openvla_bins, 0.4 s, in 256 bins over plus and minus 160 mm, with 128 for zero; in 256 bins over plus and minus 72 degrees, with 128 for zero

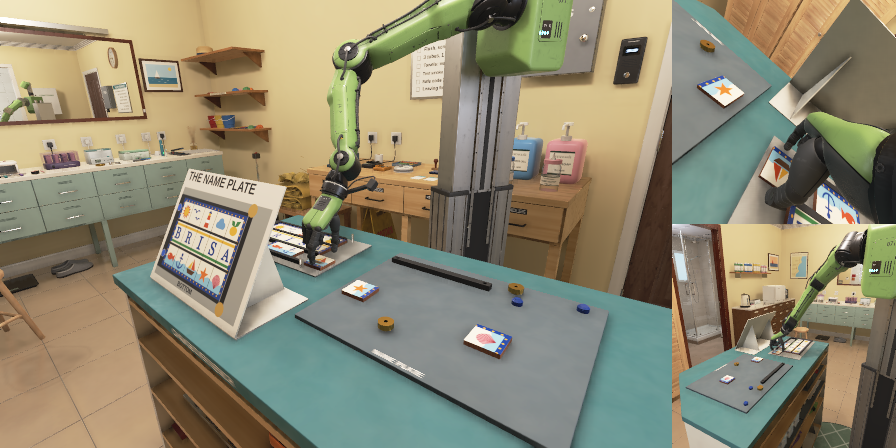R -30 70 842, 0 93 38, -63 30 -72, 43, tips 15 7 124, 15 86 125, 7 44 74, -10 40 66. Base. Camera 367, -3 -95 -32

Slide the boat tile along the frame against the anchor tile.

157 124 126 121 142 103 112 128 128 128 128 128 128 128 128 128 128 128 128 128 128 128
